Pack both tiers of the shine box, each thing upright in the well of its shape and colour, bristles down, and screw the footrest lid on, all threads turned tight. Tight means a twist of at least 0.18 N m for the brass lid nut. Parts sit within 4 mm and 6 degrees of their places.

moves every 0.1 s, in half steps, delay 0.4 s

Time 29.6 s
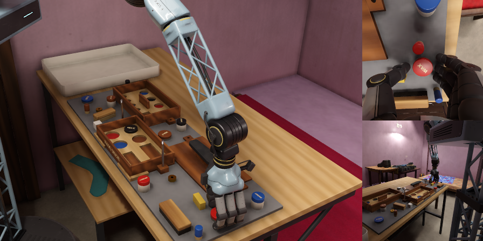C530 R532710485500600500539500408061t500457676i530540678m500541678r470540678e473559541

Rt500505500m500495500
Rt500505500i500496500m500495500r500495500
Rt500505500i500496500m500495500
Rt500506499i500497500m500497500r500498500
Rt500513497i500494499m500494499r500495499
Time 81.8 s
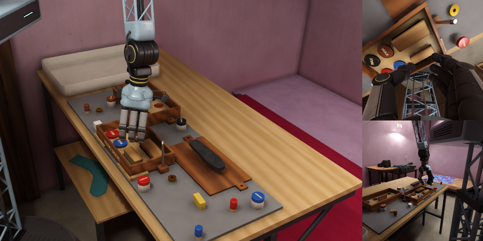C530 R464686552488599491497491400036t500469676i530529678m500528678r470529678e453506589

R496470516510426502500e489462460
R496474520508426500500
R496480526508426500500
R495488530508428500500
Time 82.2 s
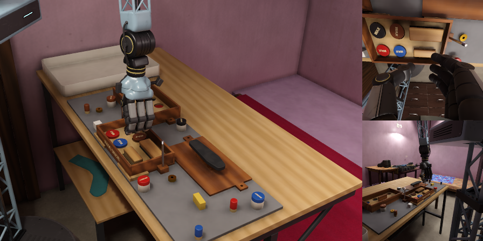C530 R463677554492599494558499419036t500469676i530529678m500528678r470529678e451495577

R495494532506428498500
R495498532506426498500
R495500534506426498500
R495500532506430498500
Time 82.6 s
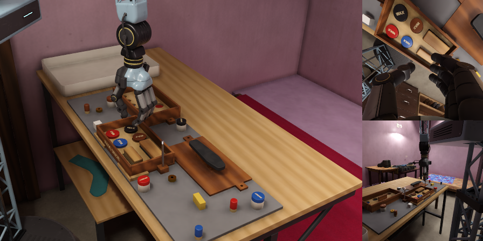C530 R463672558495600496590503457036t500469676i530529678m500528678r470529678e449488570

R495500530504436498500
R496500520502454498500
R498500510502480498500
hold
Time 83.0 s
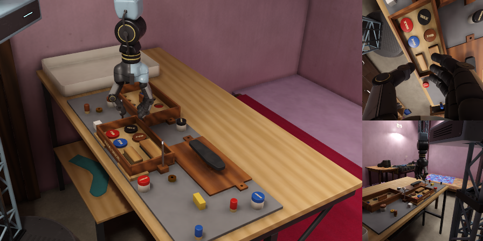C530 R462671566498600498598502520036t500469676i530529678m500528678r470529678e448487568

hold
hold
hold
R500496500t500503501i500497500m500497500r500496500
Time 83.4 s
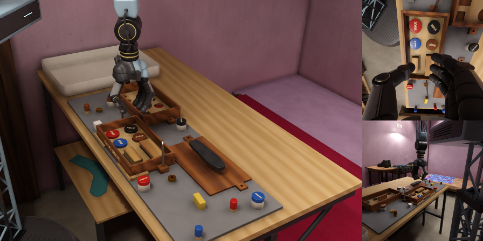C530 R461671571500600500585500552036t500469676i530529678m500528678r470529678e448487569

R500494504t500502499i500498499m500498499r500498499
R500492518t500508498i500495499m500495499r500495499
R503490534t500502500i500499500m500499500r500499500
R503490560t500505499i500498500m500498500r500498500
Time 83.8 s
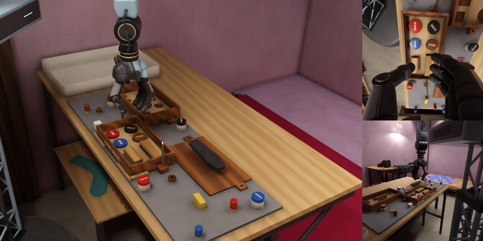C530 R461671571500600500586500552036t500469676i530529678m500528678r470529678e448487568

R505492586t500498501i500501500m500501500r500500501
R506494600
R506496604t500498501m500501500
R506498602
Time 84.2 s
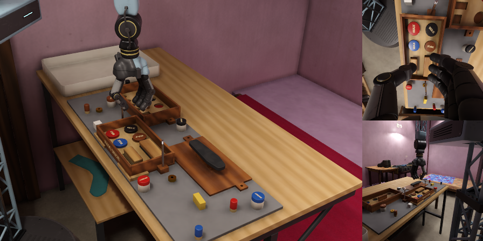C530 R461669574500600500586500552029t500473675i530525678m500525678r470526678e446485571

R506500602
R506500604500498500500
R506500602
R506502602
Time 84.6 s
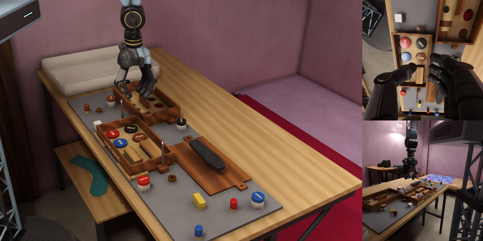C530 R462668596500600500586500552030t500473675i530526678m500526678r470525678e440485589

R506506602e459524575
R508514600e463534573
R506528596e475544564
R505548582e489558556
